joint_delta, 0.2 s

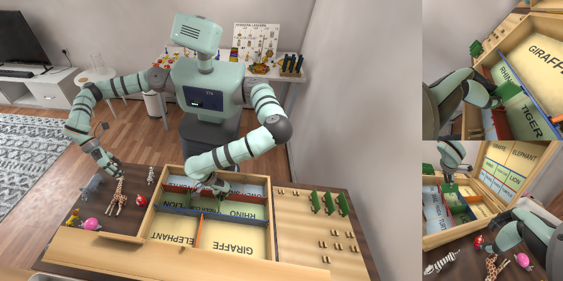R joints 62 77 -43 100 133 -68 18, 515 -219 200, -27 34 -90, 77 63 0, 34, tips 13 16 104, 20 62 105, 6 63 105. L joints 106 45 -104 98 -124 120 -43, 479 181 105, 3 -3 -100, 29 -96 4, 2, tips 13 -28 105, 20 -41 105, 5 -44 104. Torso joints 193. Base. Camera 854 257 818, -67 -20 -71, -28 96 -1

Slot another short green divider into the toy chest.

R500500500500500500500501t500500500i500499500m500499500 L491489496469513498470498t503488497i497508497m499504498 B500500500
